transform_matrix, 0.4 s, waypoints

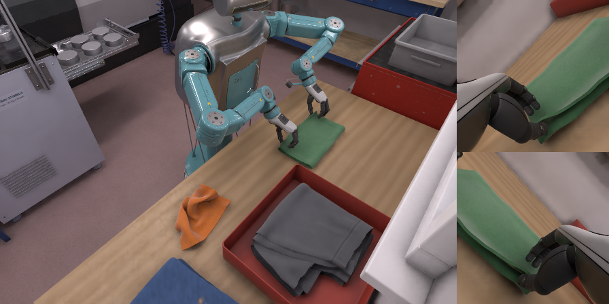R 468 -98 39, 12 1 -99, 99 10 12, 24, tips 15 27 124, 21 67 125, 4 66 125. L 470 142 39, 14 -1 -99, -99 6 -14, 25, tips 15 -27 124, 21 -67 125, 4 -67 125. Base. Camera 817 -874 867, -44 51 -74, 76 65 0
right matrix: -0.096 0.988 0.123 0.468 0.995 0.095 0.013 -0.098 0.001 0.123 -0.992 0.039; gripper: 0.024; thumb: 0.015 0.027 0.124; index: 0.021 0.067 0.125; middle: 0.004 0.066 0.125
left matrix: -0.057 -0.989 0.137 0.470 -0.998 0.056 -0.014 0.142 0.006 -0.138 -0.990 0.039; gripper: 0.025; thumb: 0.015 -0.027 0.124; index: 0.021 -0.067 0.125; middle: 0.004 -0.067 0.125
base: 0.000 0.000 0.000

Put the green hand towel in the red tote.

right matrix: -0.097 0.994 0.051 0.459 0.995 0.097 0.000 -0.099 -0.005 0.051 -0.999 0.042; gripper: 0.038; thumb: 0.015 0.018 0.124; index: 0.021 0.075 0.125; middle: 0.004 0.076 0.125
left matrix: -0.056 -0.996 0.064 0.461 -0.998 0.056 -0.003 0.142 0.000 -0.064 -0.998 0.042; gripper: 0.039; thumb: 0.015 -0.017 0.124; index: 0.022 -0.076 0.125; middle: 0.004 -0.076 0.125
